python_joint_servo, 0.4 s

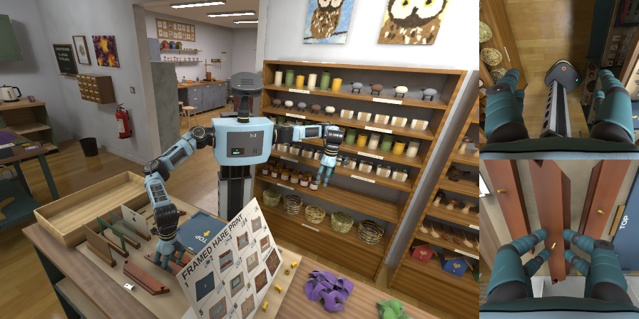R joints 53 52 -53 74 -113 90 60, 536 -382 70, 1 -1 -100, -71 71 -1, 20, tips 19 -24 130, 19 12 128, -19 14 129, -19 -22 131. L joints 95 99 -81 132 -81 100 -14, 319 369 239, 0 0 -100, 67 -74 0, 112, tips 19 66 131, 19 -66 131, -19 -66 131, -19 66 131. Torso joints 749. Base. Camera 1172 -297 787, -88 22 -42, 23 97 4
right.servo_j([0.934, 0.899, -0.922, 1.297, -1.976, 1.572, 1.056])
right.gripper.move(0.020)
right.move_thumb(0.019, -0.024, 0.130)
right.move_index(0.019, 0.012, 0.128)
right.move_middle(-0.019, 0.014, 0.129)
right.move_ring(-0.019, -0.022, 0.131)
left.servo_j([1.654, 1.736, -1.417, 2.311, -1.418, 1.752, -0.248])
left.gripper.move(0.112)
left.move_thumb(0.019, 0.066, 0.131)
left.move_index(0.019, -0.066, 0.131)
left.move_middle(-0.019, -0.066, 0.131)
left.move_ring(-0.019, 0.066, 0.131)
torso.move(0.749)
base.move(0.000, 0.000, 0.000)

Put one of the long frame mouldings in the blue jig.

right.servo_j([0.780, 1.102, -0.890, 1.834, -1.905, 1.603, 1.394])
right.gripper.move(0.006)
right.move_thumb(0.019, -0.012, 0.126)
right.move_index(0.019, -0.005, 0.121)
right.move_middle(-0.019, -0.006, 0.120)
right.move_ring(-0.019, 0.007, 0.119)
